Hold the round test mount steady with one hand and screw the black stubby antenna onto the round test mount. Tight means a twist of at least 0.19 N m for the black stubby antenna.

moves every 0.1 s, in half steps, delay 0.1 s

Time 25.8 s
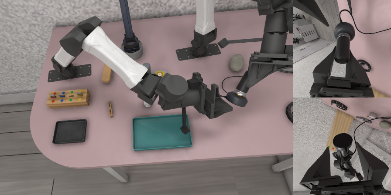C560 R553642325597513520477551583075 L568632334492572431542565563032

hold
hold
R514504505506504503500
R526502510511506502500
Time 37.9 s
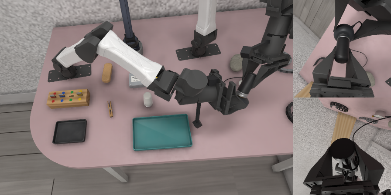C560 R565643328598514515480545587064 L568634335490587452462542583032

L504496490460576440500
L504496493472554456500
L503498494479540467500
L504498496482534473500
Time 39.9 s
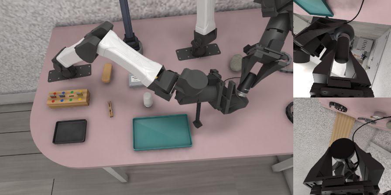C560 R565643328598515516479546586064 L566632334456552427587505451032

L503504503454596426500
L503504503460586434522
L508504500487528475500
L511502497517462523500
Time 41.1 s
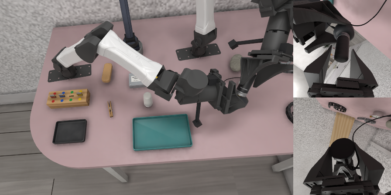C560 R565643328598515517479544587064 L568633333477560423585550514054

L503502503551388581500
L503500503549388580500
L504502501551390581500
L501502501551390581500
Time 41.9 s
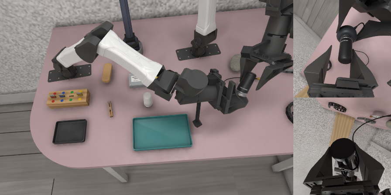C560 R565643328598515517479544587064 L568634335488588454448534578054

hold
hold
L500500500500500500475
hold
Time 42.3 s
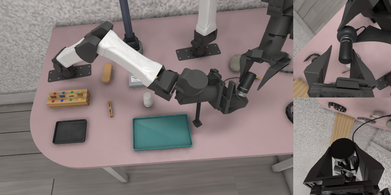C560 R565643328598515517478544587064 L568634335487590457438526574054

hold
L508498491498498496493
hold
hold
L510496492494504492500
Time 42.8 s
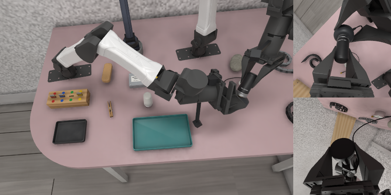C560 R565643328598514515480545587064 L567634336485590459438524575033

L509496490482530473500
L508496488468564449500
L511496488454586431500
L509494490453592427500
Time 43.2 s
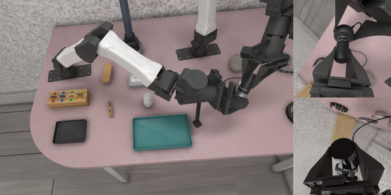C560 R565643328598514515480545587064 L568634335489587452462541583033

L507494490460576440500
L505494491471554455500
L504494493477540466500
L505494494480534471500
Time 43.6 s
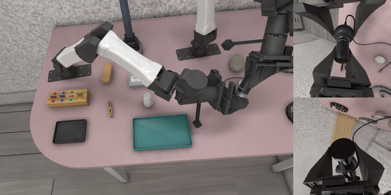C560 R565643328598514515480545587064 L568634334492578438514562577033

L504496493480532474500
L502496491480532474500
L501496493479534473500
L504496493482534473500
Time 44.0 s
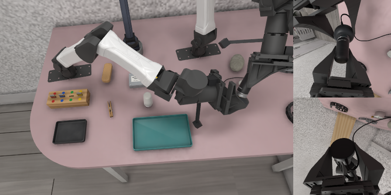C560 R565643328598514515480545587064 L568634334491573433538565566033

L503496494482534473500
L504496496480532474500
L501496496480534474500
L501496496479538470500
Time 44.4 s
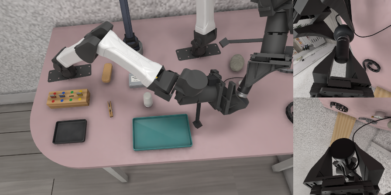C560 R565643328598514516480546587064 L568633334487568428559564550033

L500496494471556458500
L498496496463576442500
L497494497456590433500
L497496497453596427500
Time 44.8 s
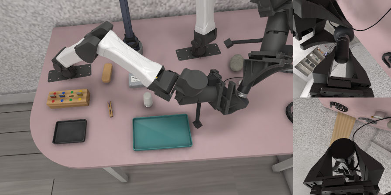C560 R565643328598514516479546586064 L568633334477560424585550514033

L497496497451598426500
L497498497453600427500
L497500500452600424500
L499502501454598426500
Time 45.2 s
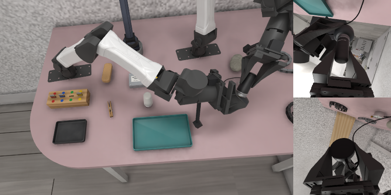C560 R565643328598514516479546586064 L567632334456553427587506451033

L501502501454598426500
L503504503459586435522
L506504500486528477500
L507502498517462526500
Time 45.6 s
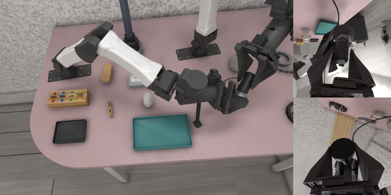C560 R565643328598514517479545587064 L566632334442556441544461419054

L508500497540416560500
L507500498549396577500
L506500497551390581500
L506498497549388583500
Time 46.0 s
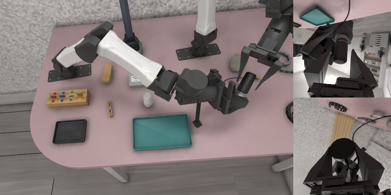C560 R565643328598514517479545587064 L567633334454553429583499445055

L507500498549386583500
L506500500549386583500
L504500498549388583500
L503502500551390581500
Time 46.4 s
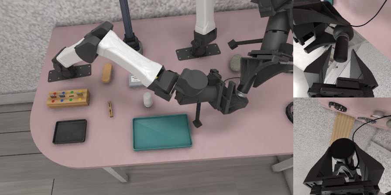C560 R565643328598514517479545587064 L568633334477560423585550514055

L503502503551390581500
L504500501551390581500
L504500501551388581500
L503502503551388581500
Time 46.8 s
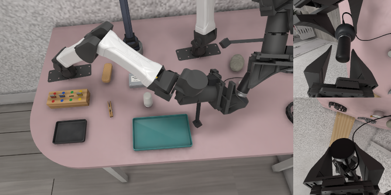C560 R565643328598514517479545587064 L568633334492575435524565572055

L502504504552390580500
L500504503548396576500
L500502503534428552500
L500500503518462527500
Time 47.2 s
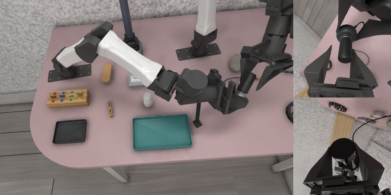C560 R565643328598514517479545587064 L568634335489588454448534578055

L500500500
hold
L501500499503498500475
hold
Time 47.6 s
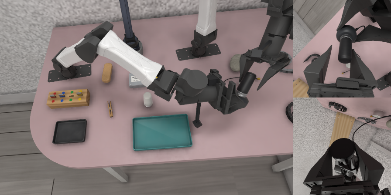C560 R565643328598514517479545587064 L568634335487589457438526574055

hold
L510496492496498496494
hold
hold
L507496493494506492500
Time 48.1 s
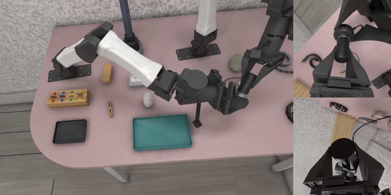C560 R565643328598514516480545587064 L567634336486590459438524575032

L508496491482532473500
L508494488465564449500
L509494490456586433500
L505494488451592429500
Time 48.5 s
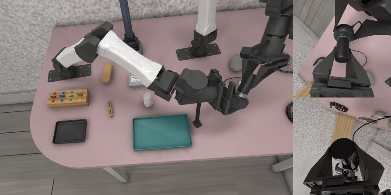C560 R565643328598514515480545587064 L568634335490587452462541583033

L507494490459576441500
L502494491470556456500
L501494493479542467500
L503494494480536471500
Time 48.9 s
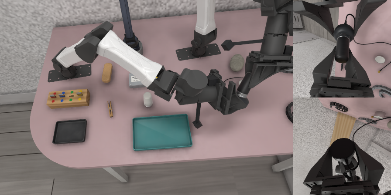C560 R565643328598514516480546587064 L568634334493578438514562577032

L504494496480534474500
L501494496480538471500
L500494494471556458500
L497494494462576444500
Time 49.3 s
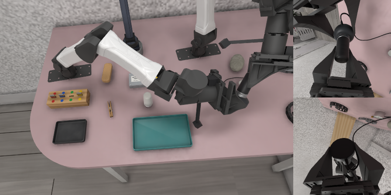C560 R565643328598514516480546587064 L568634334491573432540565564032

L497494494456590433500
L496494496453596430500
L496496496453598427500
L496496499451600426500
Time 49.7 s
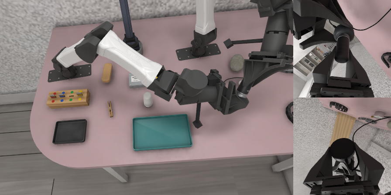C560 R565643328598514516479546587064 L568633333478560423585550515032

L494498500453600427500
L496500502454598426500
L497502503455598427500
L499504504454598426500
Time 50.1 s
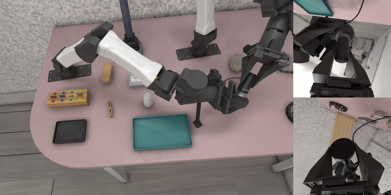C560 R565643328598514516479546586064 L566632333456552427587505452032

L500506503454598426500
L503506503460584434522
L507504501487526475500
L510502498518462525500
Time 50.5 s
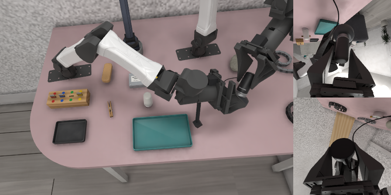C560 R565643328598514517479545587064 L565632334442556441544460419054

L511500497541414562500
L507502498549396577500
L504500498551390581500
L506498497549390583500
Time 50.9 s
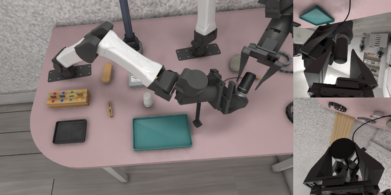C560 R565643328598514517479544587064 L567633334454553429583499445054

L508498497549388583500
L507500498549388583500
L506502500549388580500
L504502501551388581500
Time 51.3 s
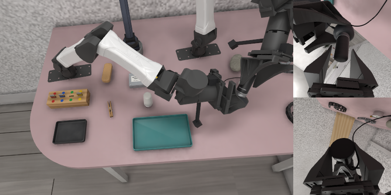C560 R565643328598514517479544587064 L568633333477560423585551514054

L503504503551390581500
L503500503551390581500
L504500501551390581500
L503502503551388581500
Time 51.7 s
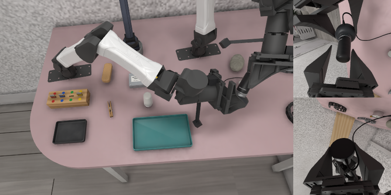C560 R565643328598514517479544587064 L568633334492575435524565572054

L502504504552390580500
L499504504549396577500
L500502503535426553500
hold
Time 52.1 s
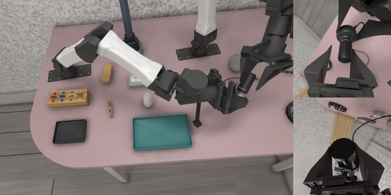C560 R565643328598514517479544587064 L568634335488588454448534578054

hold
hold
L501498499500500500475
hold
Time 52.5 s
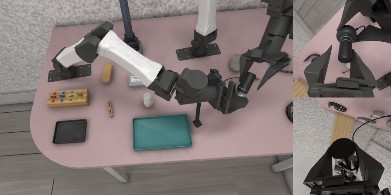C560 R565643328598514517479544587064 L568634335487589457438526574052

L503498494
L507498490500498497494
hold
hold
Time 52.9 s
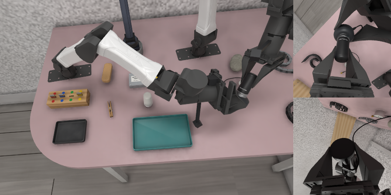C560 R565643328598514515480545587064 L567634336485590459438524575033

L510498492494504492500
L508496491479534470500
L507496490463570445500
L509494490451594426500
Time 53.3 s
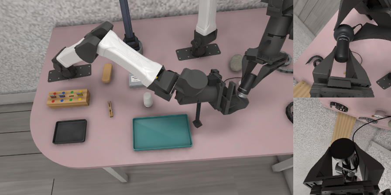C560 R565643328598514515480545587064 L568634335488589455450533580033

L505494488449600422500
L504494490457584434500
L504494493468560452500
L501494493476546464500
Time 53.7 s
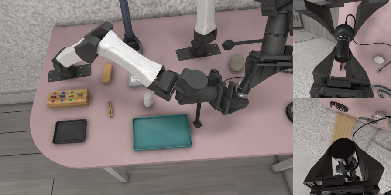C560 R565643328598514515480545587064 L568634334493578438514562577033

L500496494479538470500
L500496494480536471500
L500496494479536473500
L501496496480536474500
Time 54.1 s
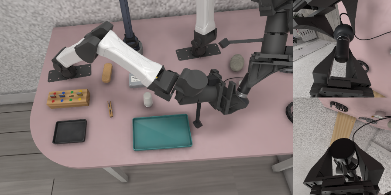C560 R565643328598514516480546587064 L568633334491572431542565563033

L498496496482538473500
L498496496482538473500
L500496497480536474500
L498496496479538473500
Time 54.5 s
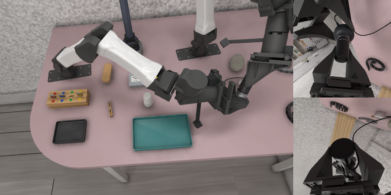C560 R565643328598514516480546587064 L568633334486567427564562545033

L497496497479542470500
L497496497471562455500
L496498499460582440500
L496498499460580440500
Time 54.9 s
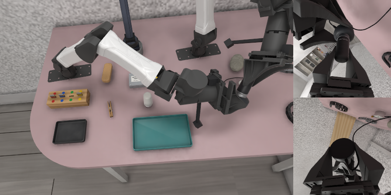C560 R565643328598514516479546587064 L568633333478560423585550515033

L497500497466568451500
L499502499474556460500
L499502499477550463500
L500502500477548463500
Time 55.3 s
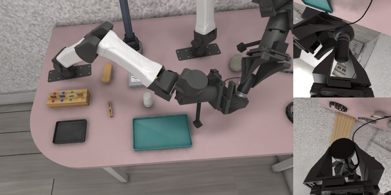C560 R565643328598514516479545587064 L567632333463554424593522470033

L501502501478546464500
L501502501482540470500
L503502500485530475500
R500500500500500500500 L500500500501496501500
